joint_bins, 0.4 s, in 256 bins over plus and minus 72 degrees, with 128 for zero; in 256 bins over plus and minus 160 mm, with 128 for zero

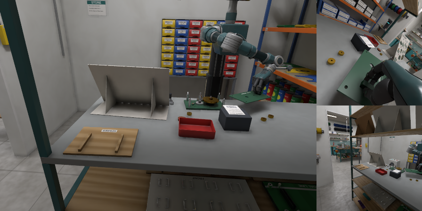R joints 85 -6 -110 88 -117 116 -24, 478 74 98, 14 -17 -98, 48 -85 22, 10, tips 15 37 123, 24 62 126, 4 61 125, -10 43 56, -22 42 51. Torso joints 761. Base. Camera 1533 -607 455, -92 6 -39, 5 100 2

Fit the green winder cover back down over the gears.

139 136 126 138 141 128 138 0 128 128 128 128 128 128 128 128 128 128 128 128 128 128 128 126 128 128 128
